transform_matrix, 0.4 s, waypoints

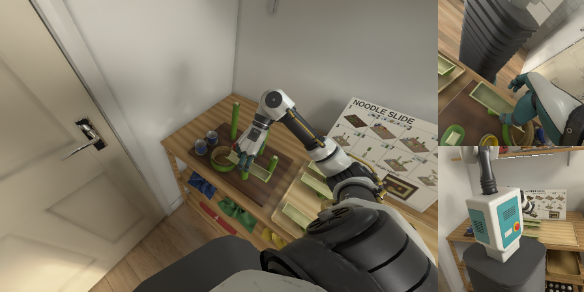R 339 -322 951, 0 0 -100, -40 92 0, 60, tips 15 9 124, 24 84 125, 6 84 125, -10 41 66, -21 39 59. Base. Head -29 47. Camera 77 -43 1451, 57 -32 -75, -48 -88 1
matrix: -0.915 -0.403 0.003 0.339 -0.403 0.915 -0.003 -0.322 -0.001 -0.004 -1.000 0.951; gripper: 0.060; thumb: 0.015 0.009 0.124; index: 0.024 0.084 0.125; middle: 0.006 0.084 0.125; ring: -0.010 0.041 0.066; little: -0.021 0.039 0.059
base: 0.000 0.000 0.000
head: -0.499 0.819

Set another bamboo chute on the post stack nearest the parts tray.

gripper: 0.061; index: 0.024 0.085 0.125; middle: 0.006 0.085 0.125; little: -0.022 0.040 0.059
base: -0.048 -0.017 -0.042
